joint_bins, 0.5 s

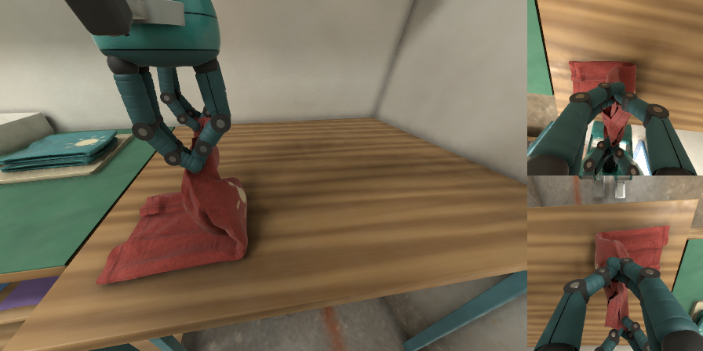R joints 93 25 -70 97 88 -93 -3, 379 54 163, 0 0 -100, -6 100 0, 0, tips 0 -4 146, 12 -3 145, -12 5 148. L joints 94 39 -74 82 -88 89 -20, 506 70 167, -1 1 -100, 14 -99 -1, 0, tips 0 6 145, 12 5 143, -12 -7 147. Torso joints 483. Base. Head -6 34. Camera 196 -9 256, 82 -8 -57, -10 -100 0

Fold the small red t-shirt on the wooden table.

131 129 131 129 132 125 128 1 128 128 128 128 128 128 128 128 128 131 129 130 128 131 131 128 0 128 128 128 128 128 128 128 128 128 128 128 128 128 128 128
